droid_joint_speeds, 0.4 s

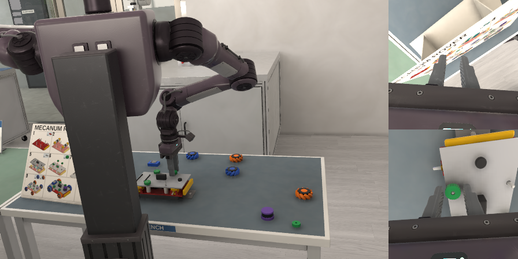R joints 54 37 -95 107 -71 -35 81, 318 -111 877, 0 -1 -100, -96 27 0, 32. L joints 127 66 -125 128 -80 10 92, 373 273 1132, 0 0 -100, -84 -54 0, 22. Torso joints 885. Base. Camera -988 -319 1482, 94 8 -32, 6 -99 -9

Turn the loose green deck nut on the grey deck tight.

[0.27, -0.04, -0.32, 0.04, 0.16, 0.13, -1.93, 0.71, 0.00, 0.00, 0.00, 0.00, 0.00, 0.00, 0.00, 0.80, -0.002, 0.000, 0.000, 0.000]
